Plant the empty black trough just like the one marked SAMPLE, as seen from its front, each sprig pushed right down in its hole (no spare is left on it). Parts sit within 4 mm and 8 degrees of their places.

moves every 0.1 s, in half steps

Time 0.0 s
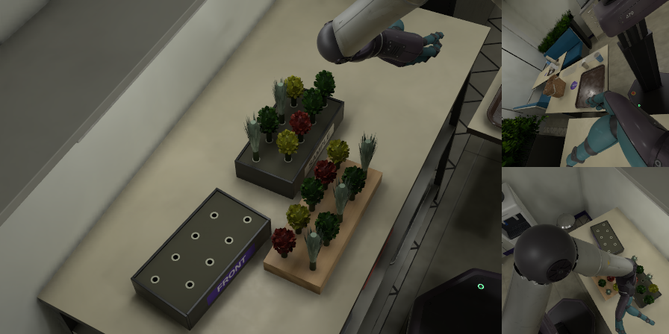C551 R574727518533528590583536458096t515488623i521606624m504606625r487607622l472604602e568634448

R502500501
B499504499
B498513497
B497525494
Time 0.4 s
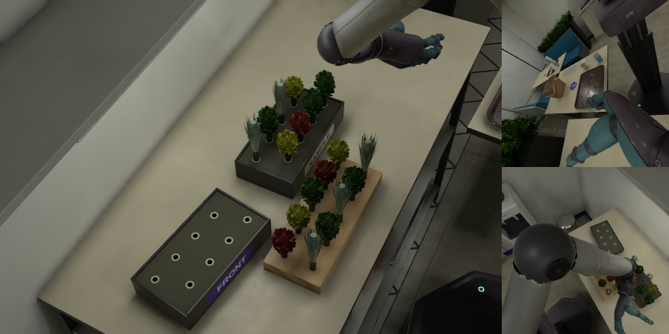C551 R574728515534528590583536458096t515488623i521606624m504606625r487607622l472604602e567634446

B495537492
B494548489
B493556487
B492560486
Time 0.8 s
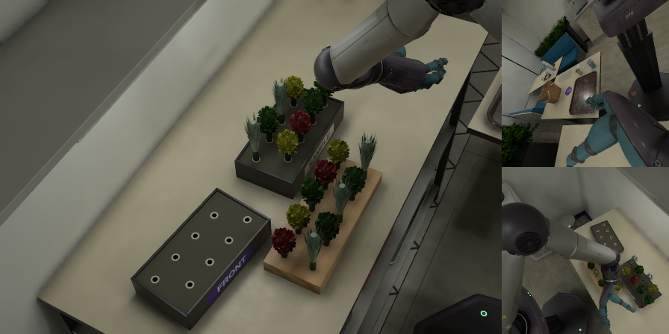C551 R572728496537528589582536455096t515488623i521606624m504606625r487607622l472604602e564634429

B492561486
B492560486
B493556487
B494550489
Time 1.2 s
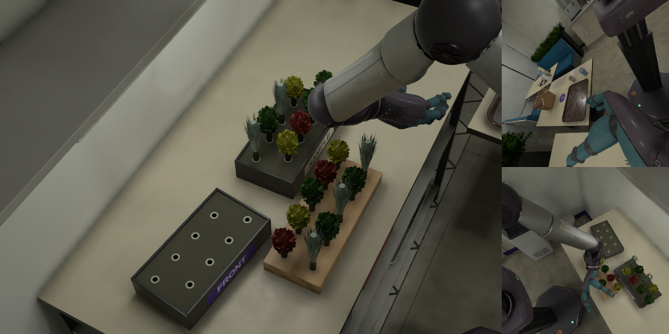C551 R570727476540527587580536452096t515488623i521606624m504606625r487607622l472604602e558634407

B495541491
B496530493
B497518496
hold
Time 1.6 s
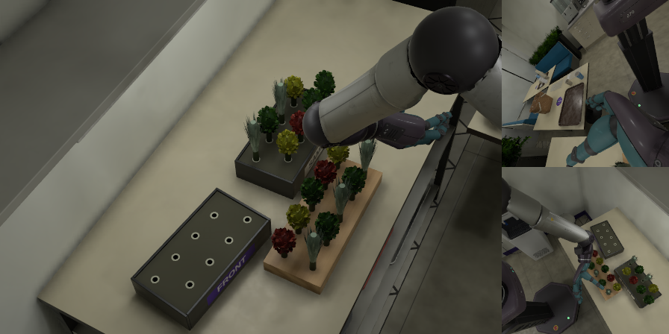C551 R568728463542527587579536450096t515488623i521606624m504606625r487607622l472604602e555634395

hold
hold
hold
hold
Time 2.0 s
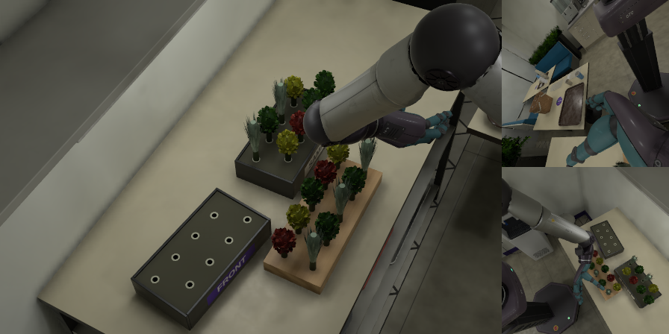C551 R568728464542528587579536450096t515488623i521606624m504606625r487607622l472604602e555634395

hold
hold
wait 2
R504504499501502502500
R507516495501504508500
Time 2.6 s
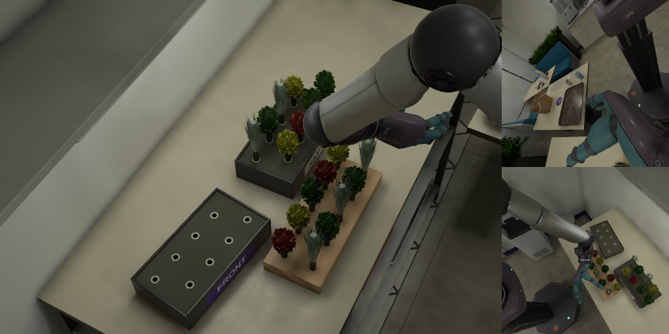C551 R568728464542527586579537450096t515488623i521606624m504606625r487607622l472604602e555634395

R509532490504508516500
R512548482506512526500
R516562474509518533500
R516576465512526540500
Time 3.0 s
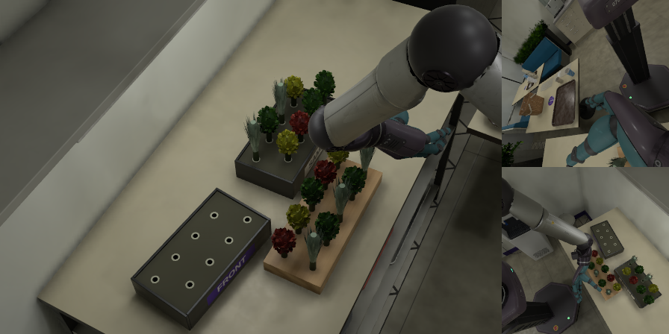C551 R569734461544530585571546447096t515488623i521606624m504606625r487607622l472604602e554635396

R516588455513534549500e499506520
R515598445516544556500e501506523
R513604435517554560500e501506525
R510606427519566564500e501510525
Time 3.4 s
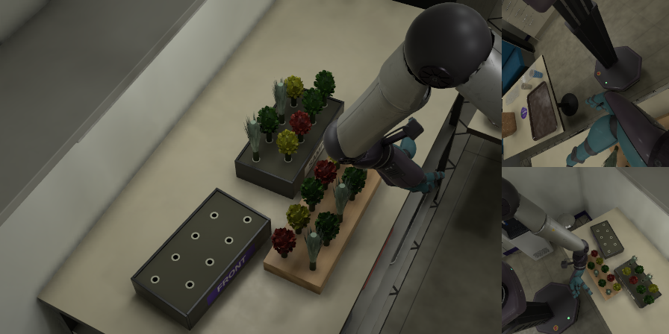C551 R572753451554537576535572440096t515488623i521606624m504606625r487607622l472604602e554637399

R504606419521576565500e500510528
R496602415524586566500e501510530
R489596414524596566500e502512532
R480588418524606566500e504512533
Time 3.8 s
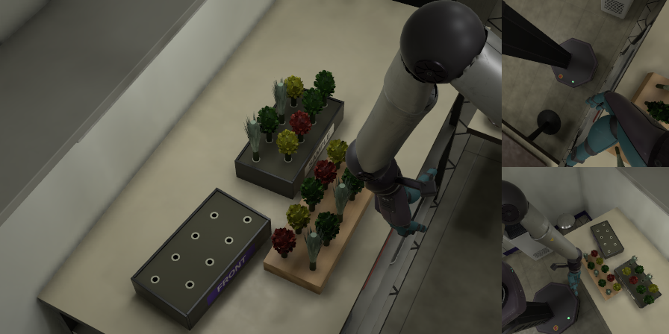C551 R572772435569552550474583450096t515488623i521606624m504606625r487607622l472604602e553639403

R475576426523614564500e505512535
R470564436522620560500e504514537
R467550451521622558500
R468536470522624556500
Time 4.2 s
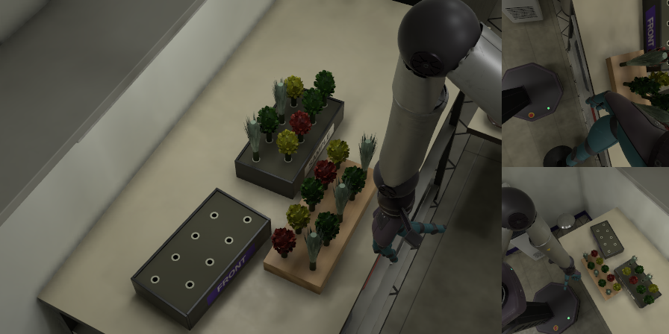C551 R566786421567574508426567501096t515488623i521606624m504606625r487607622l472604602e554641409

R473524485521622554500e507514534
R479512502523620551500e506514530
R486500514522614549500e505514528
R496490527520606546500e505514528
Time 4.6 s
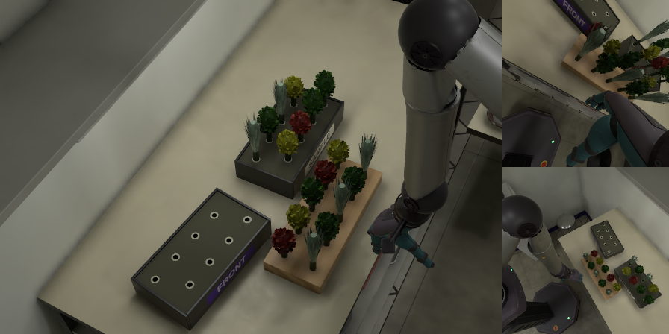C551 R560790419534592481434538565096t515488623i521606624m504606625r487607622l472604602e555644414

R508484536521598543500e504514526
R516478539521588541500e503514525
R522472539522578539500e504512520
R524470538520568535500e503510518
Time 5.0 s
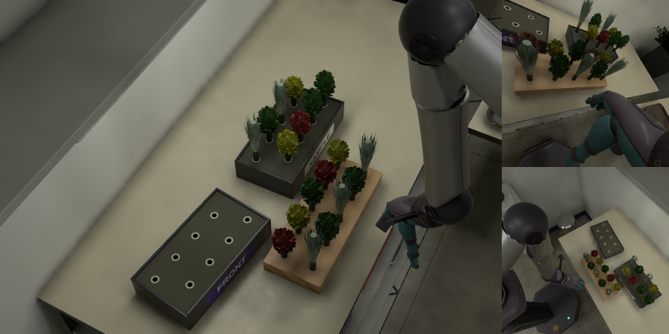C551 R561786426498599484474515596096t515488623i521606624m504606625r487607622l472604602e556646419

R524470533518556529500
R524472529516546524500
R522476522514536518500
R517482517510526513500
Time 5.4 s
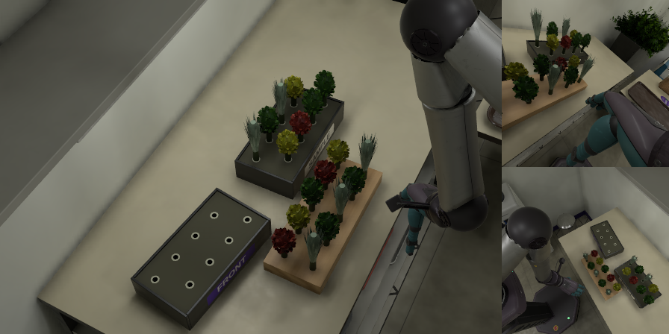C551 R564781432480598498504503600096t515488623i521606624m504606625r487607622l472604602e557647422

R513490510506514509500
hold
R503498501501502502500
hold
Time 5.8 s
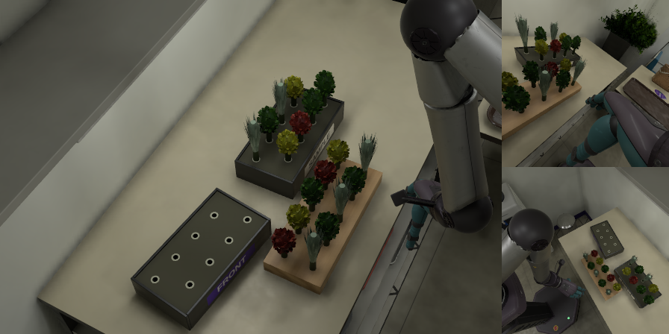C551 R565780433476597502511500599096t515488623i521606624m504606625r487607622l472604602e557648423

hold
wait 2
Ri499500500m500493500r500499500
Ri497500500m500467494r500480501l501492504
Ri495500500m501444473r501448487l503463506
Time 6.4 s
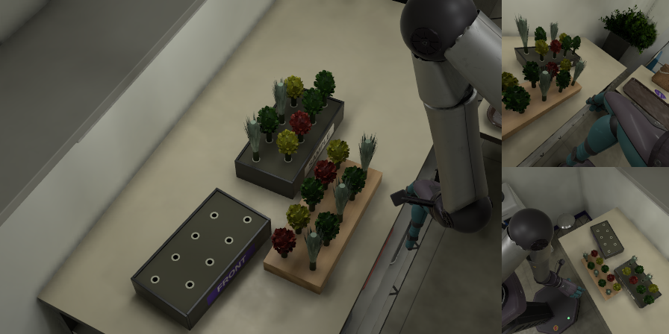C551 R565780433476597502511500599092t515488623i519606624m504584623r488594623l472599605e557647422

Ri495500500m502449457r502437457l507439486
Rm502472460r502458447l506446457
Rm501492478r502486460l504474453
Rm501497492r501499487l501496472
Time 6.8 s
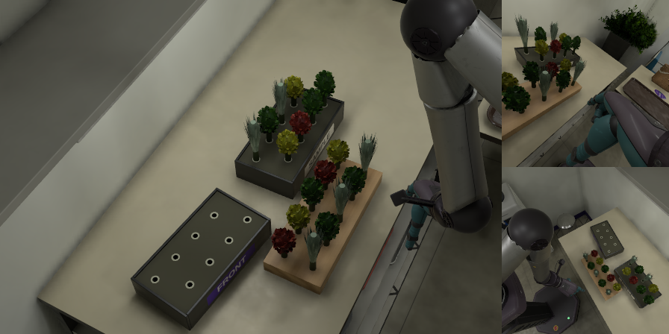C551 R565780433476597502511500599072t515488623i515605624m506544579r490540569l478539564e557647422

Rm500499495r500500498l500501491
Rm500500496r500500497
Rr500500498
Rr500500498l500500499
Rr500500499
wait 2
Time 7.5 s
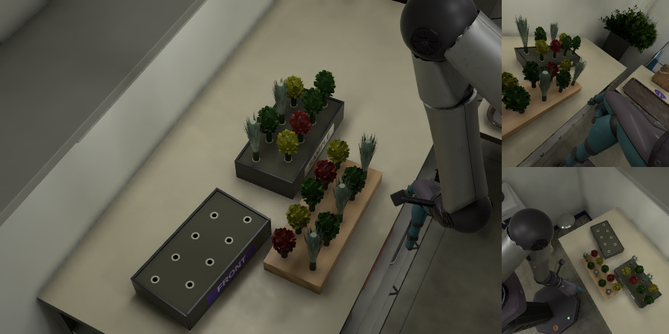C551 R565780433476597502511500599072t515488623i515605624m506544574r490540566l479539560e557647422

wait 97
R493504505504506509500t500506502i500488502
R482510509508512520500t500512502i500482502
R477514511509518529500t500511501
R477514511511520532500t500511500i500489500
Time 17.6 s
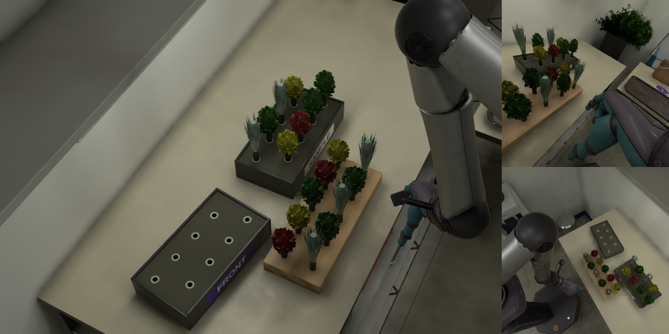C551 R563781435469595506515498599056t515496625i515591626m506544574r490540566l479539560e556652424

R479514513512522536500t500509499i500489499
R480514510510522537500t500510500i500489500
R480514510510522537500t500511500i500488500
R480514510512522536500t500511500i500490500
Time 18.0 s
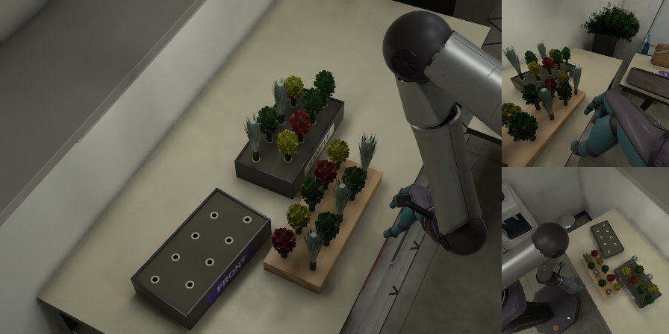C551 R557783438450584519530496595035t515510625i515576625m506544574r490540566l479539560e553664428

R478516511512522536500t500510500i500495500
R478518511512522536500t500509500i500497500
R475518512512522536500t500501499i500495499
R474520515511522534500t501514497i502481495m500500498r500500498l500500498
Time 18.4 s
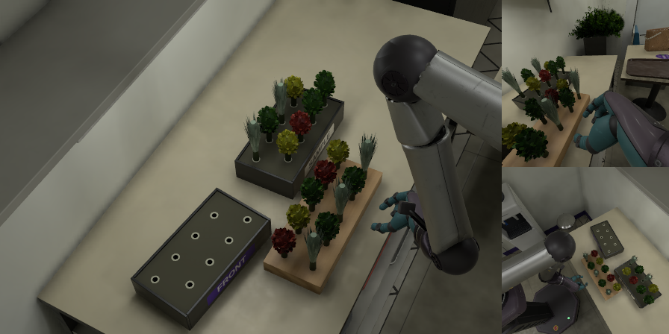C551 R552786440436569533544497590021t515520624i515570625m506543574r490540566l479539560e551676430

R472520516508516525500t500504499i500496499m500500499r500500499l501500500
R474520515504510516500t501519496i502486496m500500498r500500498l500500499
R481512512t499497502i498511503m500500501r500500501l500500501
hold
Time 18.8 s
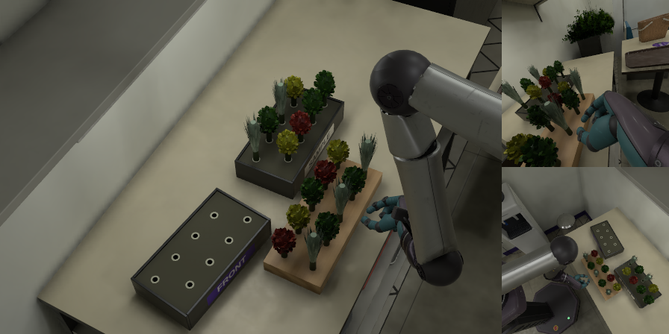C551 R547789443431560541551500586003t516533622i517558623m506543573r490540565l479539559e551683430

Rt499491502
Ri500504500
Ri500501500
hold
R502500499
hold
R504500499
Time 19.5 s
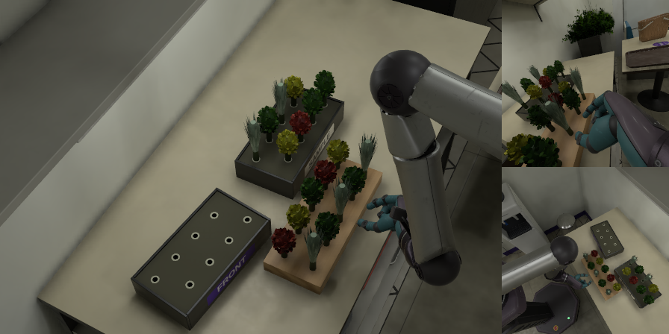C551 R547789443431560541551500586017t515524624i515570626m506543574r490540566l478539559e551683430

hold
hold
hold
R488512509
R473524517
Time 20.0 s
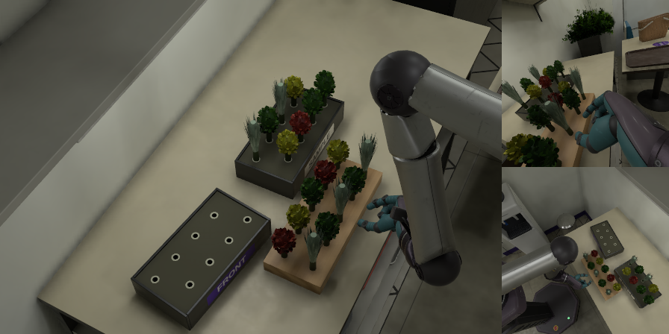C551 R546790444431560541551500586017t515524624i515570626m506543574r490540566l478539559e551683430

R458538525
R453542527
R458538525
R467528520
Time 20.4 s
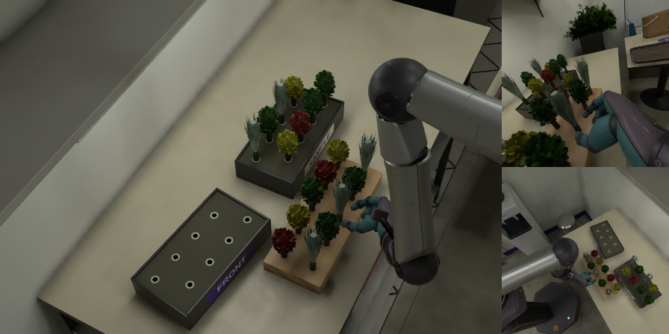C551 R539796448431560541551500586017t515524624i515570626m506543574r490540566l478539559e551687430

R479518513
R487512510
hold
R499502503
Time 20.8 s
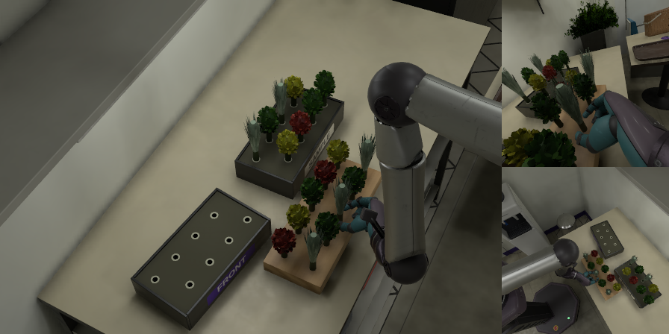C551 R535800450431560541551500586017t515524624i515570626m506543574r490540566l478539559e551688430

hold
hold
Rt500504500i500494500
hold
Rt500504500i500494500
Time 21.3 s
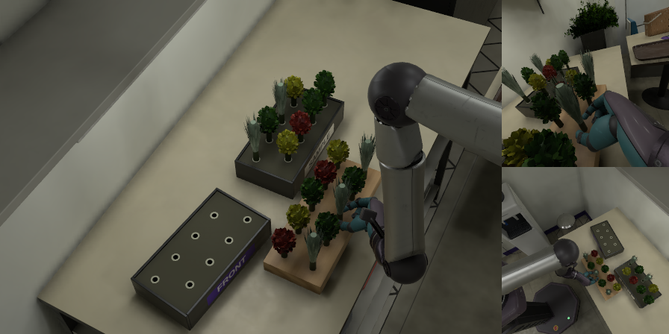C551 R535800451431560541551500586013t515527624i515566626m506543574r490540566l478539559e551689430

Rt500504500i500494500
Ri500494500
Rt500503500i501494500
Rt500503500i501494499
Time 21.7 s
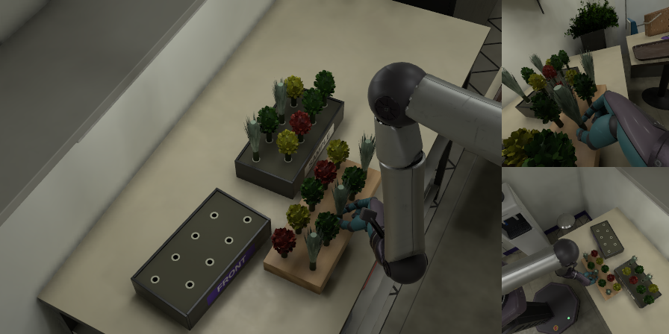C551 R535800451431560541551500586006t515530624i516559626m506543574r490540566l478539559e551689430

Rt500504500i500496500
Rt500504500i500499499
Rt500501500i500497499
Rt500505498i501492497m500500499r500500499l500500499
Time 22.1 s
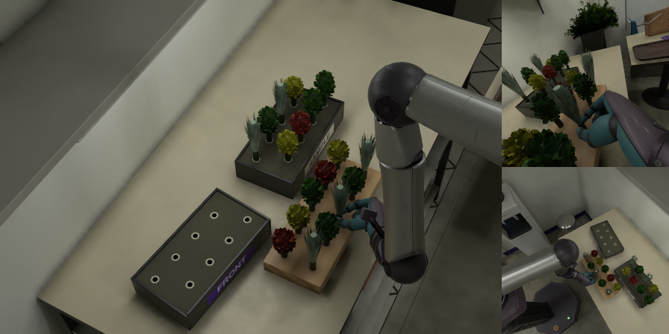C551 R535800451431560541551500586003t515533625i516558626m506543574r490540566l478539559e551689430

Rt501507498i502489497m500500497r500500497l501500497
Rt501507498
Rt501507498m500500497r500500497l501501497
Rm500500497r500500497l501501498
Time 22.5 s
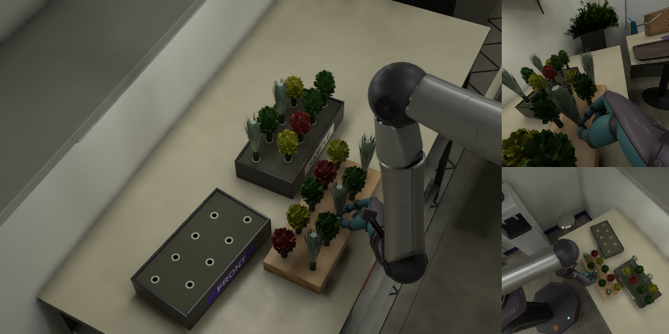C551 R535800451431560541551500586002t515533624i516557626m506544571r490540563l479540556e551689430

Rm500500497r500500497l501500498
Rm500500497r500500497l500500498
hold
Rm500500498r500501498l501499500
Rl501499500
hold
Rl501499500
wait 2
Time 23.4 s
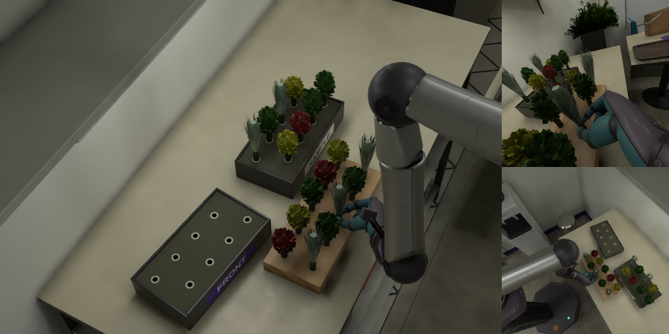C551 R535800451431560541551500586002t515533624i516557626m506544566r491541559l480538554e551689430

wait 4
R502484499
R502470499
R502454499
R502446499
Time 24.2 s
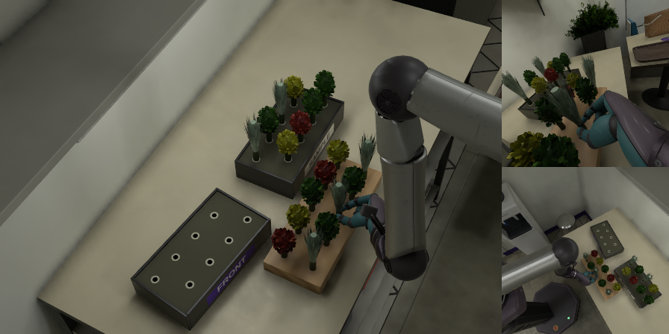C551 R535797451431560541551500586002t515533624i516556626m506544566r491541559l480538554e551684431

R499430498500496500500
R494416496500490500500
R478404487500484500500
R458404480500480500500
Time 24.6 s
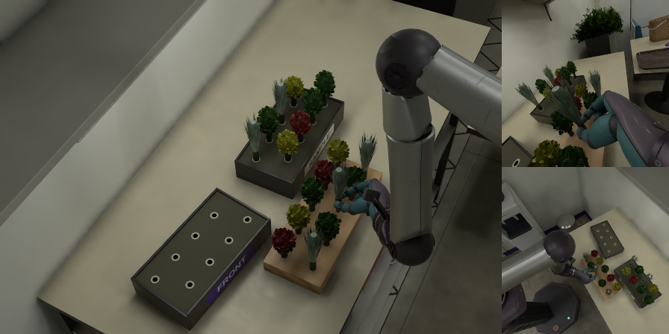C551 R534784450430560538548500588002t515533624i516556626m506544566r491541559l480538554e553670430

R429420474501476502500
R410442469501474502500
R394466467500472500500
R388484467500470500500
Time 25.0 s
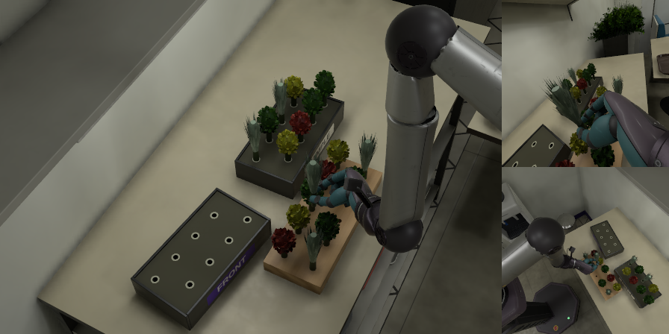C551 R518770444425560526533500595002t515533624i516556626m506544566r491541559l480538554e554657425

R383496467500466500500
R385502466501466502500
R385506466501464502500
R385510466500466500500
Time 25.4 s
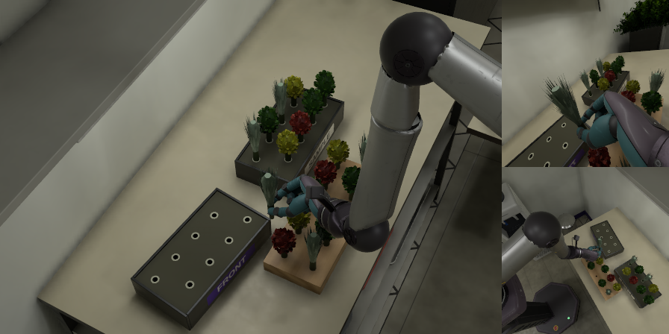C551 R496770438421560510512500599002t515533624i516556626m506544566r491541559l480538554e551658421

R383512467500466500500
R383512467500466500500
R384512469500468500500
R384514469500468500500
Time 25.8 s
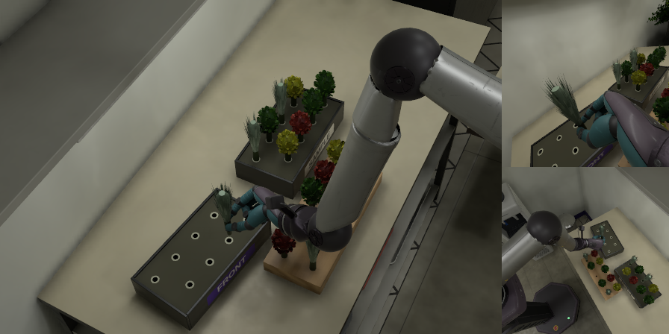C551 R475773431420560494492499600002t515533624i516556626m506544566r491541559l480538554e548662418

R384514469500472500500
R385514466500474500500
R392512468500478500500
R405510471500482500500
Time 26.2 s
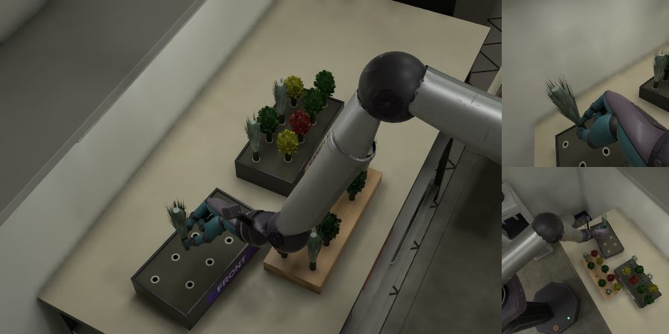C551 R454776425423560481475499597002t515533624i516556626m506544566r491541559l480538554e544670414

R426506478500488500500
R451504485
R475502493
hold
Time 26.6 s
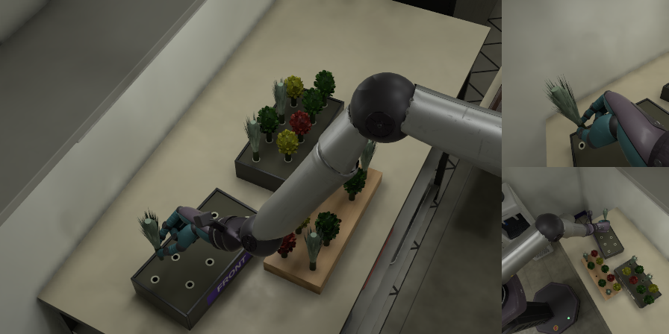C551 R443777421424560477470499595002t515533624i516556626m506544566r491541559l480538554e541675411

R500498500
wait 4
R503496503
hold
hold
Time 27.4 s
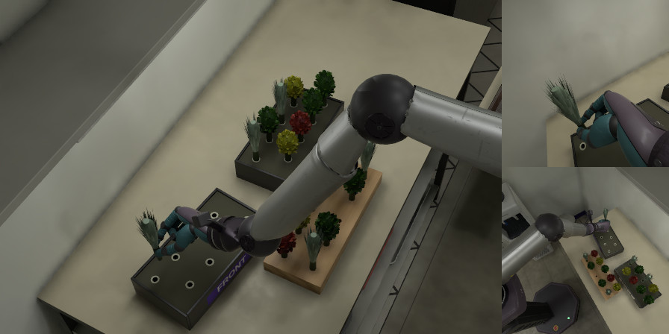C551 R442777421424560477470499595002t515533624i516556626m506544566r491541559l480538554e541675411

hold
R494508491498500501500
R484520483496500500500
R480534476494500500500
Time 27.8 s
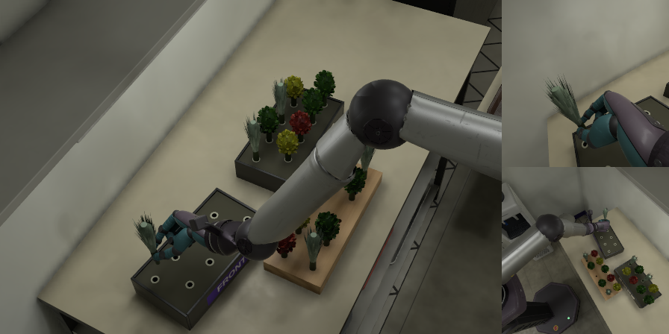C551 R441779419424560476470501595002t515533624i516556626m506544566r491541559l480538554e541677410

R481538480492500501500
R490538487
R496532495
R501526497
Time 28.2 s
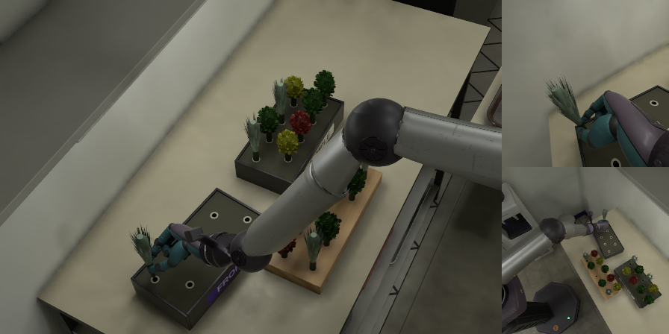C551 R438786417424559474470504595002t515533624i516556626m506544566r491541559l480538554e540685408

R502522499
R503518501
R503516501
hold
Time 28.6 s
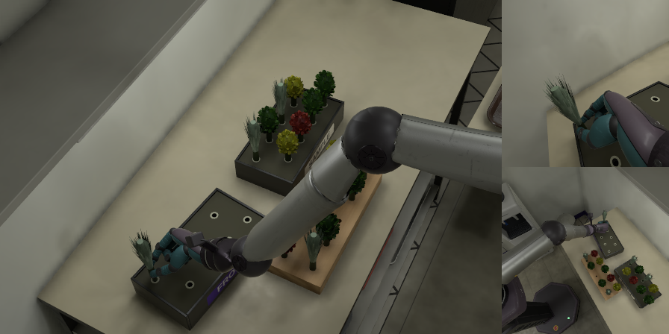C551 R438789417424559474470504595002t515533624i516556626m506544566r491541559l480538554e539689408

hold
hold
R503508503
R505516502
R505524502
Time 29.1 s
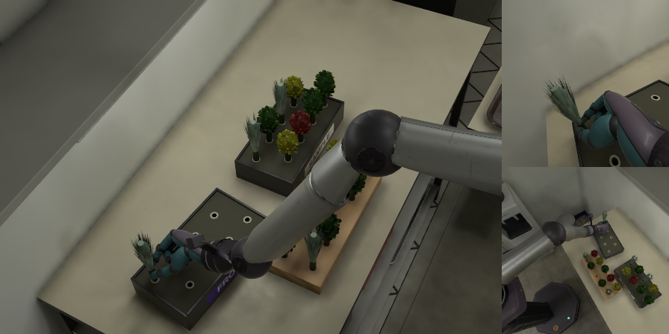C551 R438791417424559474470504595002t515533624i516556626m506544566r491541559l480538554e539691408

R504522500
hold
hold
hold
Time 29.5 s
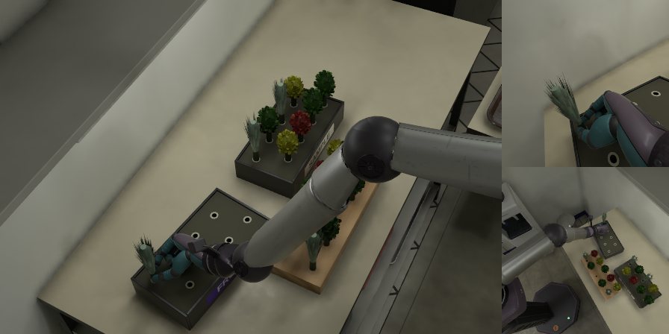C551 R438794417423559474470503595002t515533624i516556626m506544566r491541559l480538554e539694408

R503498501
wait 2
Rt500504499i500496499l500500501
Rt501500500i500499500l500500501
Rt500498500i500502500l501500500
